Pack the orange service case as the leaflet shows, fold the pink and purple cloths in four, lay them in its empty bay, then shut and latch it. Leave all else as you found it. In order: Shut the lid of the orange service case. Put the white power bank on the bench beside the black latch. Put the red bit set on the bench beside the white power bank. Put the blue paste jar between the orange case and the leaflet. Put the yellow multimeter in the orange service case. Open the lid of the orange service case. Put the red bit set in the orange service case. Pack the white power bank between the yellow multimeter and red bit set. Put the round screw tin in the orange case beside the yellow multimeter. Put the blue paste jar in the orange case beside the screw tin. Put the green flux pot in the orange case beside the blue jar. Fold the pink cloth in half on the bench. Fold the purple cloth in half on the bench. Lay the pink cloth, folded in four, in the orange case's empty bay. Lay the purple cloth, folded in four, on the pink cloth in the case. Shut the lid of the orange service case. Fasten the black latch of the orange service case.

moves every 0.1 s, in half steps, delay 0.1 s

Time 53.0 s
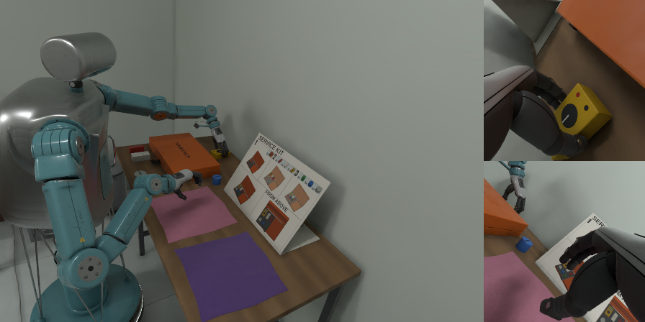C528 R468657478534584542553445565060t515510624i521584625m504584625e420652374 L491677600518598513443500582050t515487624i521422625m504422625e414616577

R452506559517500487500
R466504541511500488500 L500496500
R481502520507500494500 L500478500
R493500506 L500454500
L492428494500498500500
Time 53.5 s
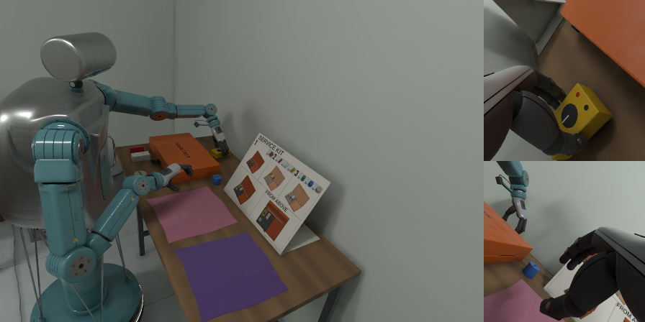C528 R459657490542575552547433558060t515510624i521584625m504584625e404663387 L491674600518598513443500582050t515487625i521422625m504422625e413617578

L480416487498494501500
L456434477494486502500e424528547
L441458467490480503500
L427474456489476505500
L419478450489472505500
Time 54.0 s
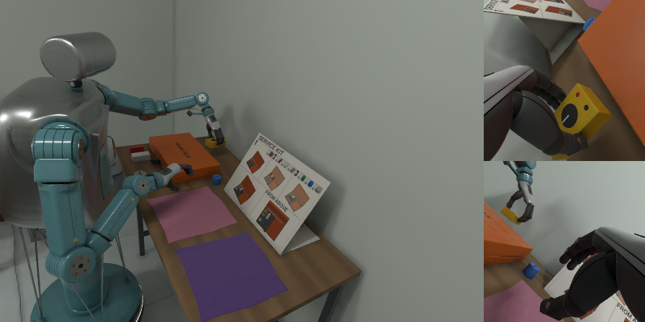C528 R459657490542575552547433558060t515510624i521584625m504584625e404663387 L481658594515598511434502575050t515487625i521422625m504422625e397623588

L414482447489470505500
R500500500 L412482448490470507500
L412482448490470507500
L413482450490470507500t501466492m501513497
L414482452490470507500
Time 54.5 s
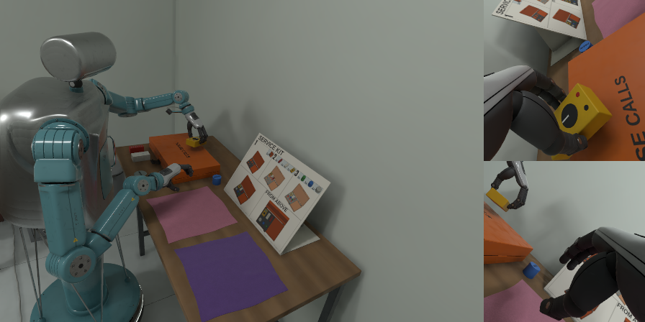C528 R459657490542575552547433558060t515510624i521584625m504584625e404663386 L458653580507600506416503554050t515487625i521422625m504422625e370626596

L415482451492470509500
L427484456492474509500
L445488466493482506500
L467494480497490503500
hold
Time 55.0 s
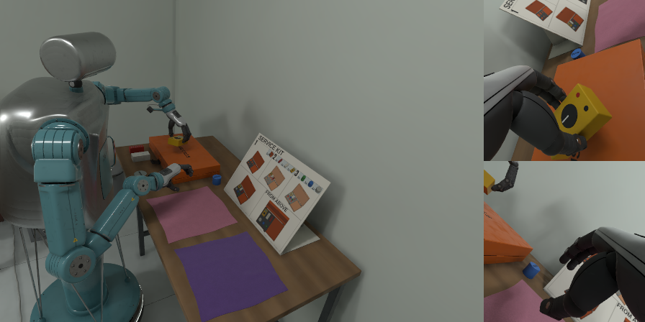C528 R459657490542575552547433558060t515510624i521584625m504584625e404663387 L439649569500600501406500534050t514487625i521422625m504422625e350615600

L499498498498498501500
L500498500
hold
hold
hold
B499504502
